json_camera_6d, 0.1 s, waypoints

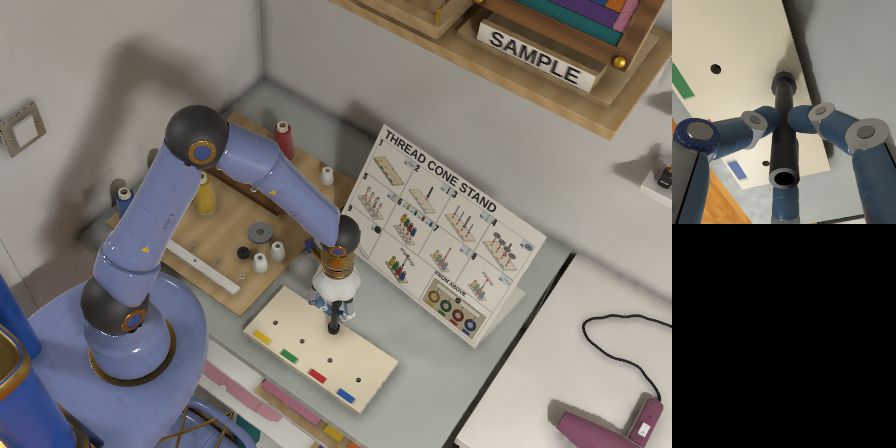R -3 170 1530, -4 60 80, 99 -6 9, 10, tips 0 -12 147, 11 6 146, -12 9 146. Base. Camera 1439, 4 -59 -80
{"arm": {"position": [-0.003, 0.170, 1.530], "rotation": [-0.098, -0.801, 0.591, 0.995, -0.058, 0.087], "gripper": 0.010, "thumb": [0.000, -0.012, 0.147], "index": [0.011, 0.006, 0.146], "middle": [-0.012, 0.009, 0.146]}, "base": [0.000, 0.000, 0.000]}

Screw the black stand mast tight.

{"arm": {"position": [-0.003, 0.170, 1.529], "rotation": [0.149, -0.791, 0.593, 0.988, 0.140, -0.062], "gripper": 0.000, "thumb": [0.000, 0.005, 0.137], "index": [-0.009, -0.004, 0.132], "middle": [0.009, -0.006, 0.132]}, "base": [0.000, 0.000, 0.000]}
